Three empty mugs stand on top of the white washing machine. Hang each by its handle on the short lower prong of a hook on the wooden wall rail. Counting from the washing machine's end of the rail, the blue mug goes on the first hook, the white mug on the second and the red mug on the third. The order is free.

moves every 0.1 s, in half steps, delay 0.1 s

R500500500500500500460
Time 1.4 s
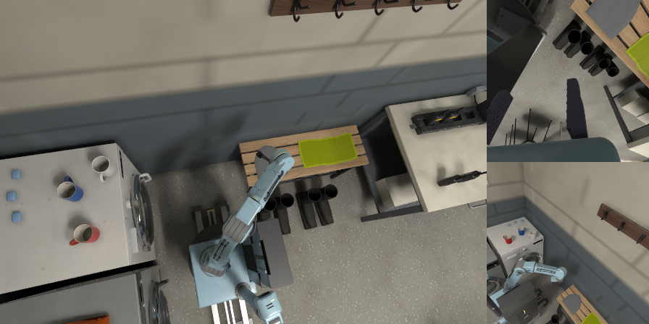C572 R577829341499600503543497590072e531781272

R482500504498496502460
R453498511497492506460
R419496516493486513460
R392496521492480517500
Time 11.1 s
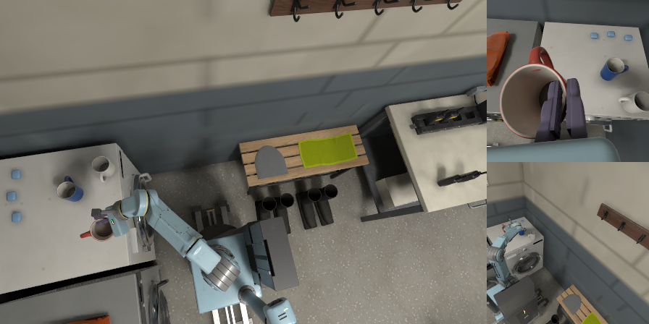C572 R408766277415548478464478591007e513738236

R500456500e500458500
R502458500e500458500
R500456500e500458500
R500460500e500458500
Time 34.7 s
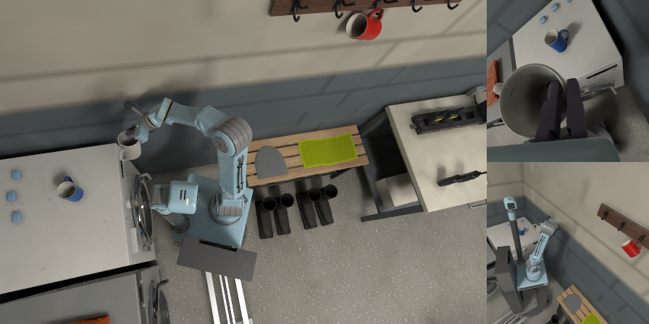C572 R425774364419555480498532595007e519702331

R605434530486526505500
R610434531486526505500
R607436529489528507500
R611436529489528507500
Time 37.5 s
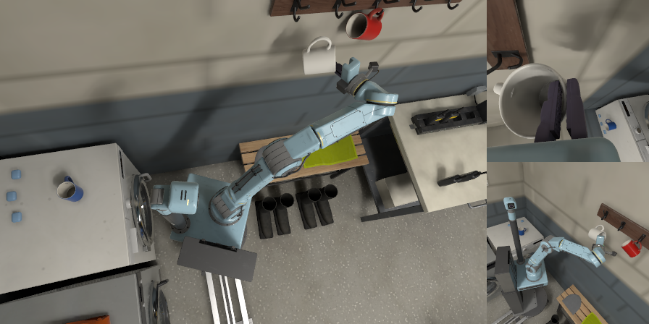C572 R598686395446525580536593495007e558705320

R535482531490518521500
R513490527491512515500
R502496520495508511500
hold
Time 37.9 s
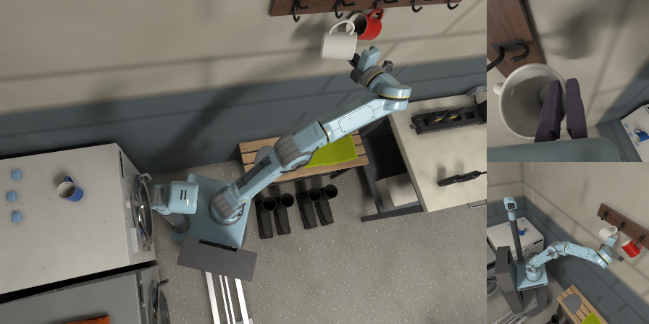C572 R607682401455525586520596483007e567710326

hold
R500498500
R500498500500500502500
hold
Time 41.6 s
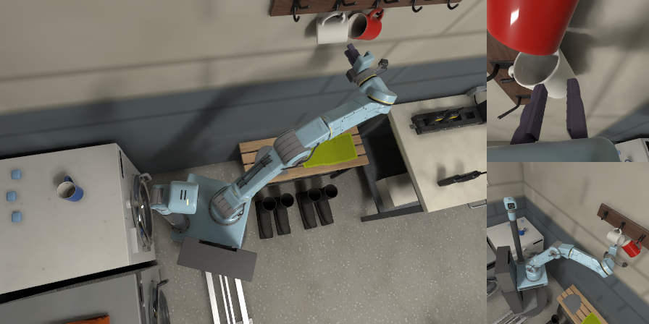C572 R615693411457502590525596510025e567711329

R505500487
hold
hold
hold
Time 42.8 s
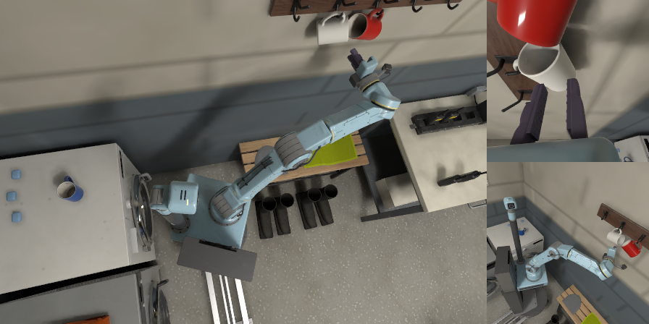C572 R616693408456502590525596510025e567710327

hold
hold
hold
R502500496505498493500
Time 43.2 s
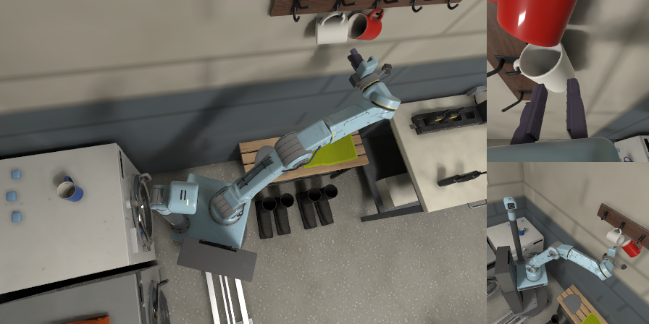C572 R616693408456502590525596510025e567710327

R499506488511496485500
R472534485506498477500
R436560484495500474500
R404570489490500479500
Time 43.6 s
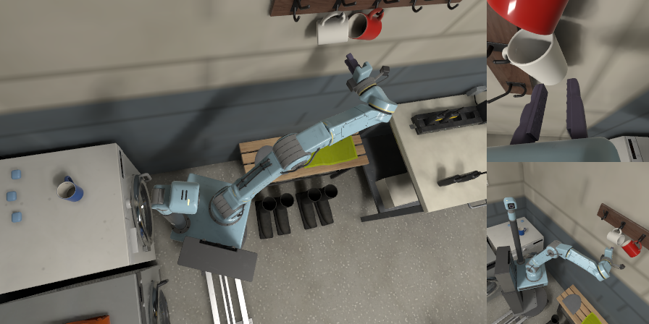C572 R613698406456503590536592514025e565709325

R393570497486498485500
R388564503485494489500
R382558504485490489500
R384556502487490489500
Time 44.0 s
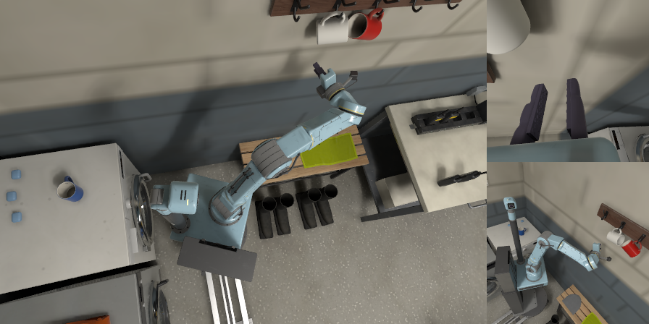C572 R593710405455515588545589508025e547701316

R386554501489490491500
R384552502489488491500
R383550500491486491500
R385550497491486491500
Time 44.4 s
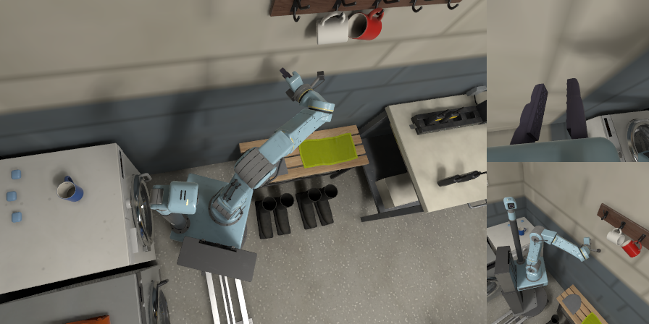C572 R564724406449527582552585505025e534698308

R383550496491486491500
R381550494493484491500
R383548492493484491500
R384548489493484489500
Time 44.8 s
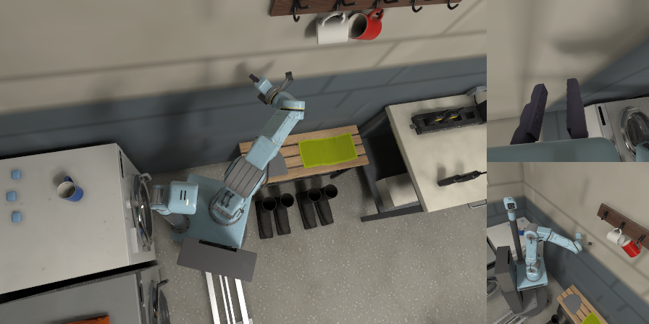C572 R538735404443535574557582506025e526697301

R384548486495484488500
R380550482495484488500
R381548480495484488500
R385548477495484486500
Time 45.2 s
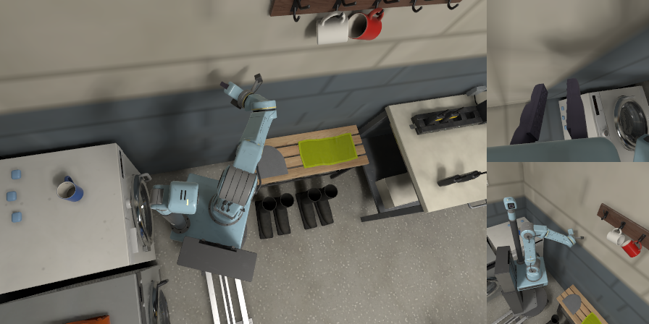C572 R513745401438543566563577510025e521697295

R387548473497486486500
R384548469497486486500
R386546467498484484500
R386546465498484484500
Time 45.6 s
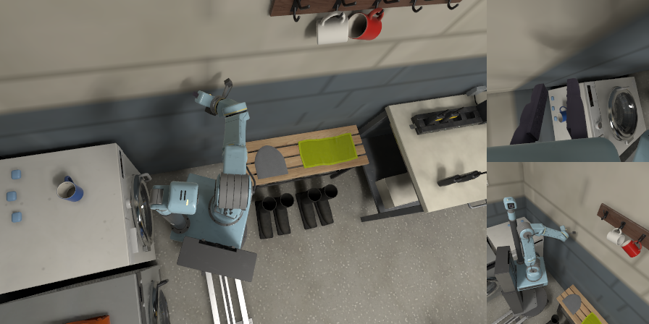C572 R488756395436551557570570515025e518697291

R390542461501486486500
R389544457501486486500
R389544453500486484500
R391542451502486484500
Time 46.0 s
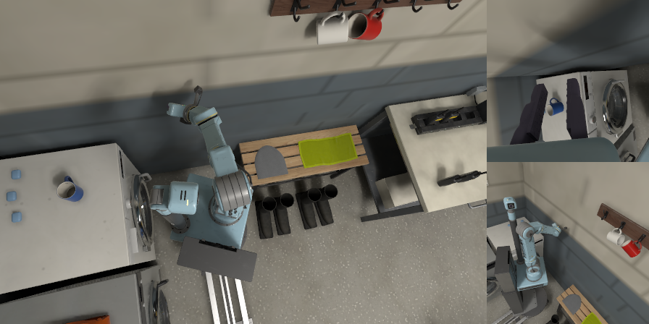C572 R464766386437558551575562523025e517697291

R394540448504488483500
R398540446504488483500
R396540444507488485500
R397542440507488485500
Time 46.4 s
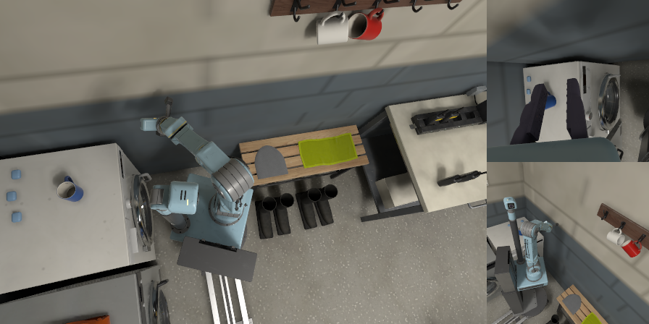C572 R440775374440565547580551532025e518697298

R403542437507490485500
R405540435509490487500
R411538437511490487500
R415538436511490489500e432536587
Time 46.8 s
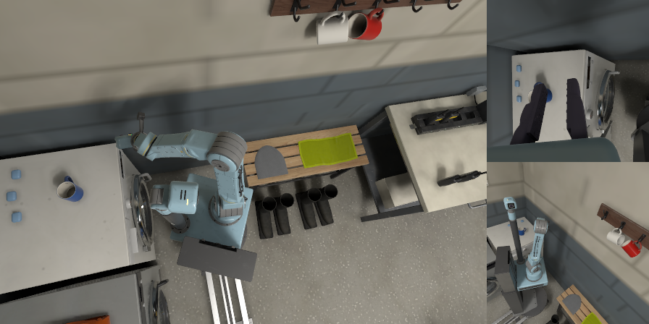C572 R419784361443568546582541541025e514699320

R417540436509492489500e417540571
R419542436511492489500e404542550
R419546432513492489500e395546531
R417550430513492489500e387552515
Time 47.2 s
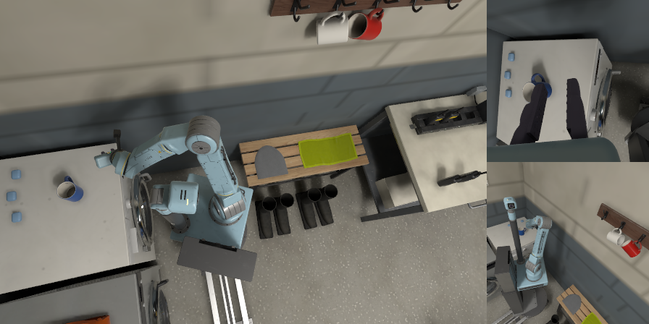C572 R401793346446569548582530549025e496708335

R417554430513494489500e383558500
R414558428513494489500e382564488
R417560434515494490500e387568477
R418566440515494490500e388576469
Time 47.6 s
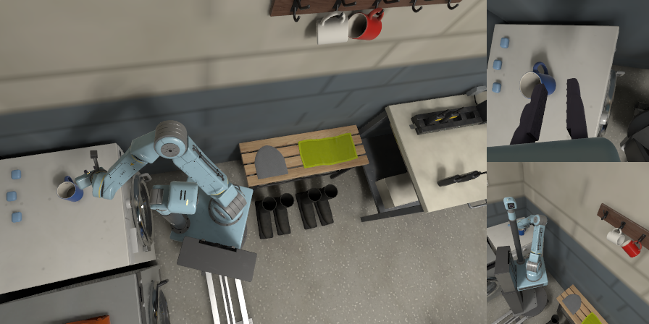C572 R383805331450569552582517555025e471720335

R417572450515496490500e396584464
R418576462515496492500e405584455
R427572477513496493500
R443558490512496495500
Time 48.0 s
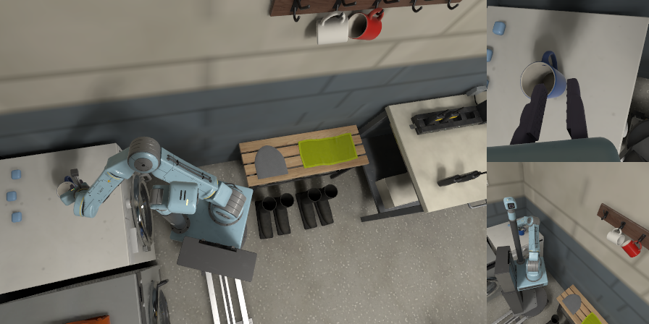C572 R366821321453566559581505558025e448738327

R460544500508498497500
R476528502504498498500
R490514501
R498504502500500500500
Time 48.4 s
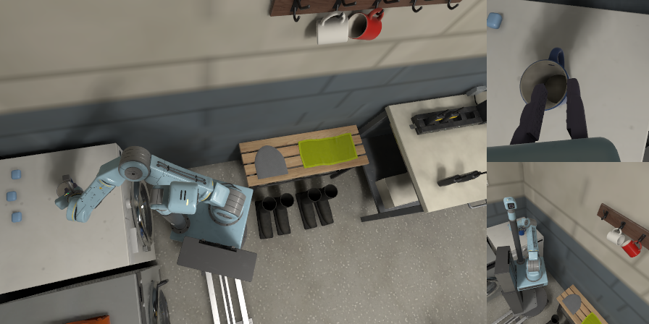C572 R358829320455565561580500560025e439749323

hold
hold
R495516509
R492534517
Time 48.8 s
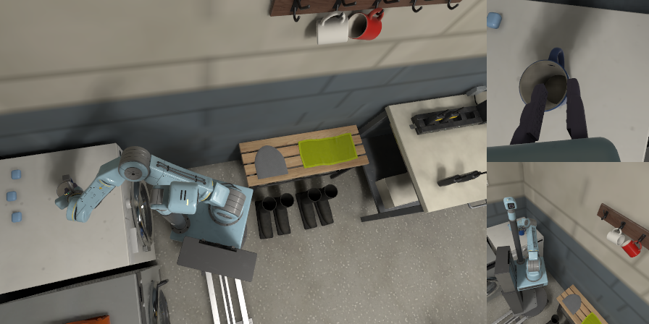C572 R358829320454564561580500560025e439750323

R488544521
R488540519
R489532513
R493522509
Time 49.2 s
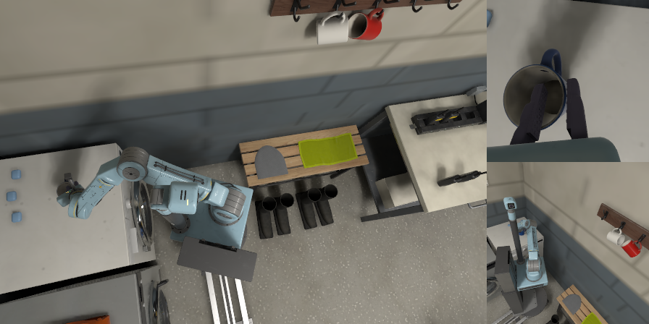C572 R355838324455564562580500560025e436756324

R496510504
hold
hold
hold
R498500496500500502475
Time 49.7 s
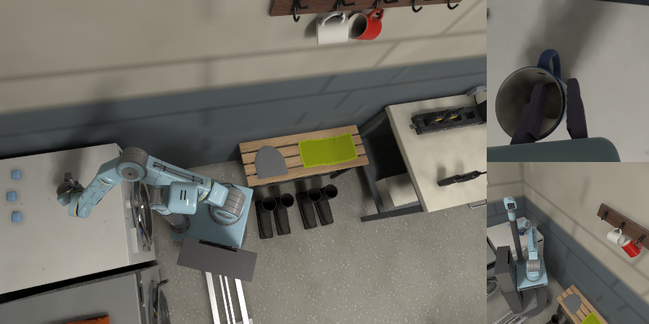C572 R355840325454564561580500560025e435758325

R495500494
hold
hold
R500502500
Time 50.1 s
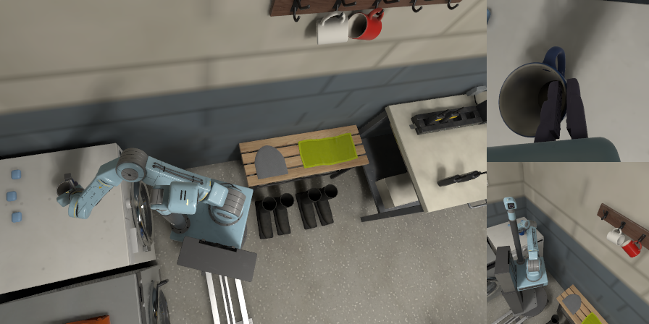C572 R354840324454564562580500560007e435758324

R500498500
R500486500
R500470500e509484505
R502444502504504500500e514472499
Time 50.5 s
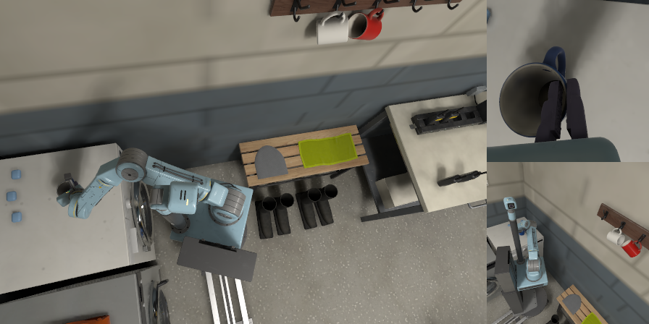C572 R354840324454564562580500560007e435758324

R505424506506510499500e517460488
R515404511510516499500e522448480
R528396517512520499500e526442477
R532412521512520499500e526450481
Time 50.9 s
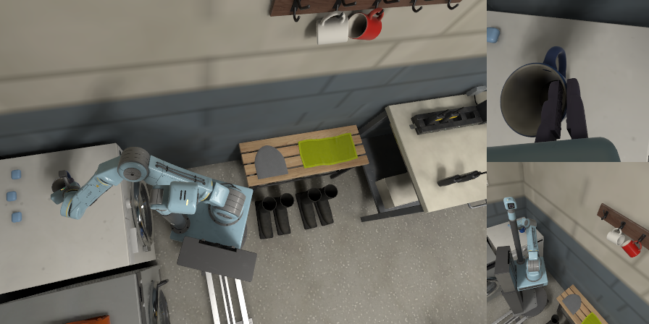C572 R356824326459562567584497554007e439750322

R528434519508516499500
R518464514506510499500
R507486505
hold
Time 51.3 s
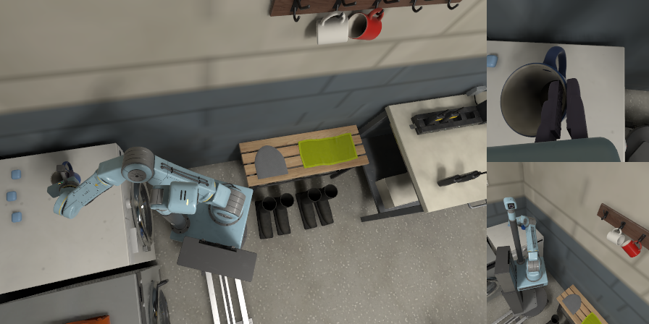C572 R361810330468558575590493544007e443741320

hold
R515474511502504500500
R533448525506508497500
R554422539508512495500
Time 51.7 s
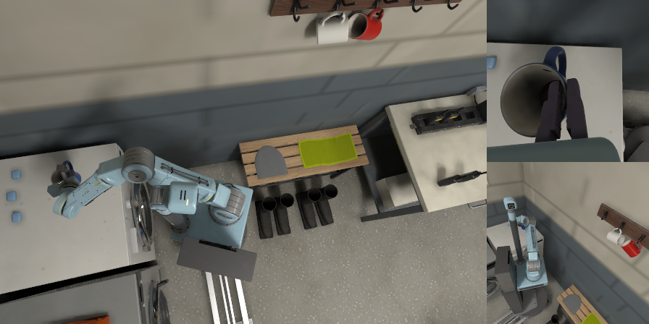C572 R362808330470557576590492542007e444740319

R565410548509514493500
R574404555511516491500e561438508
R578406556511518491500e561442508
R580408556511518491500e564444502
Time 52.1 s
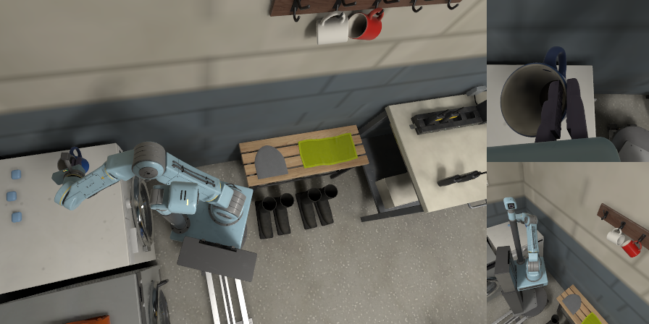C572 R376790340480553582593484533007e456727320

R584410556511518489500e566446497
R588412556511518489500e568450495
R588412554511518489500
R592412551511518487500
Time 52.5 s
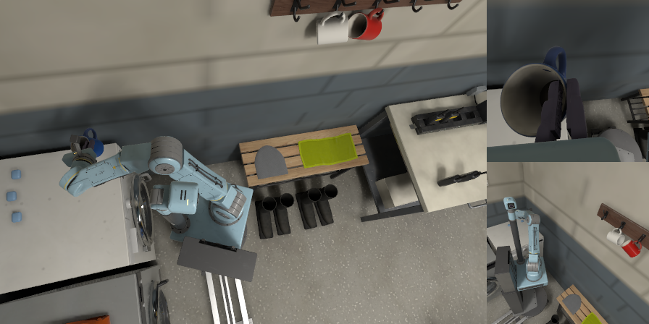C572 R393771352495547588595475519007e470716321

R591414549509516487500
R593414549509516489500
R597414547509518489500
R597416543509518489500
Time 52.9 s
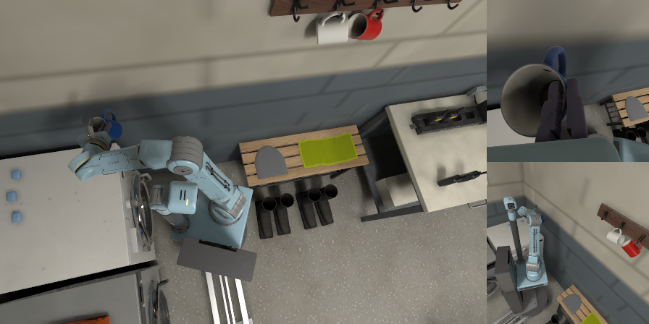C572 R413753363510541591594465505007e485707318

R597418541509516489500
R600416538507516489500
R602418536507518489500
R600422534507518491500
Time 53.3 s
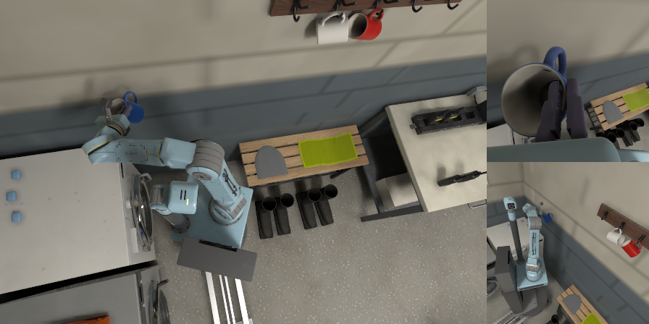C572 R434735372525535590590458492007e500701312

R602424532507518491500
R605424530507518491500
R607426529505520493500
R609428527506520495500
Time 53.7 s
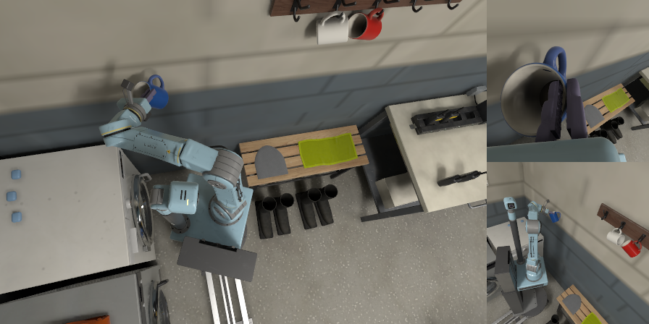C572 R457719380539528588585452478007e512698305

R609430523506518495500
R611432521506520495500
R611434521506520495500
R612436519506520495500
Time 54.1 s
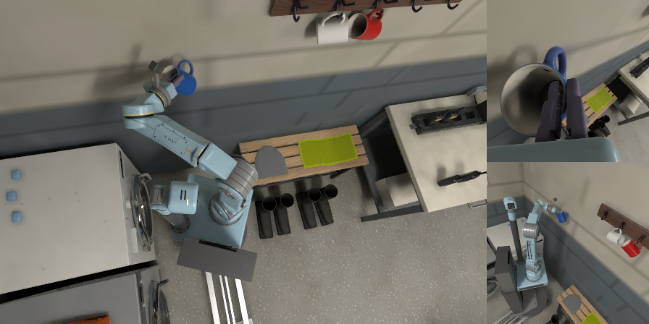C572 R480704385552524582579450464007e521697298

R614436515508518497500
R616438513508518497500
R618438512508518495500
R615442509508516495500
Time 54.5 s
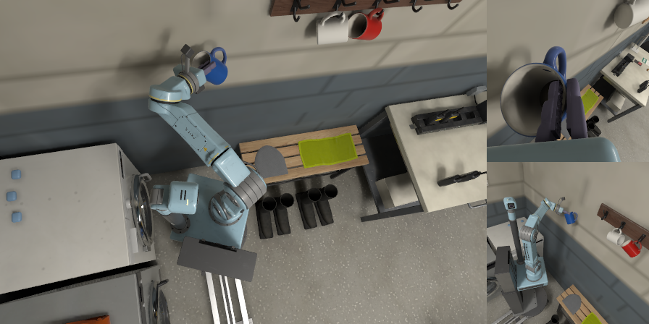C572 R506690389564519574572450451007e527697293

R617442506507516493500
R617442502507516493500
R615442503507514491500
R619442502509510489500
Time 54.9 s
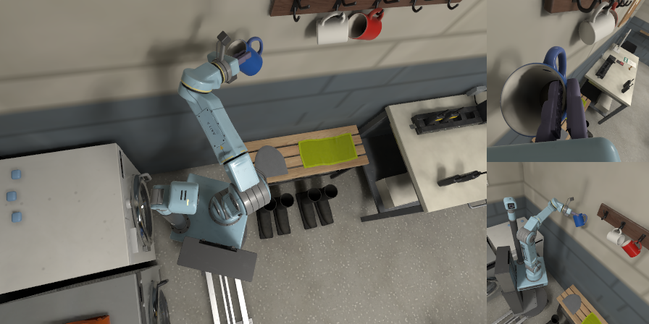C572 R531678391574513566563450440007e530697289

R613446503509506487500
R599450506508502483500e517502492
R573460511506494483500
R540474516505488485500
